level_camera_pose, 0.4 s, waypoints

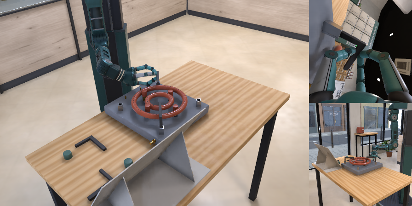R -30 667 1205, 100 -10 0, -10 -99 2, 8, tips 0 -23 153, 6 3 147, -6 3 147. Base. Camera 809, -3 57 82, 100 5 0
R493667551600490500490401502008t500500500i500500500m500500500 B500500500

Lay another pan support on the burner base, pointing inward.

R493669551600490500490400502012t500532482i479486481m519489484
